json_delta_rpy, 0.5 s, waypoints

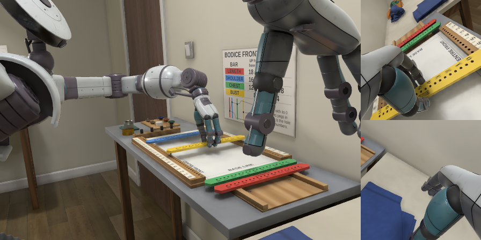R 479 -710 268, 0 0 -100, 100 0 0, 119, tips 21 -14 152, 30 130 154, 6 130 155. L 699 29 45, 1 -4 -100, -7 100 -4, 29, tips 21 -34 153, 30 -83 154, 6 -83 155. Camera 224 -984 363, 34 92 -20, 93 -36 -6

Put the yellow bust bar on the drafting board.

{"right": {"rotation": {"roll": 0.0, "pitch": 0.0, "yaw": -0.1}, "thumb": {"thumb_x": 0.0, "thumb_y": 0.1, "thumb_z": 0.0}, "index": {"index_x": 0.0, "index_y": -0.1, "index_z": 0.0}}, "left": {"position": {"x": -0.6, "y": 0.6, "z": -12.7}, "rotation": {"roll": 0.4, "pitch": -0.3, "yaw": 0.0}, "grip": 0.12, "thumb": {"thumb_x": 0.7, "thumb_y": -17.1, "thumb_z": -4.1}, "index": {"index_x": 0.4, "index_y": 9.5, "index_z": -1.8}, "middle": {"middle_x": 0.3, "middle_y": 6.6, "middle_z": -2.1}}}
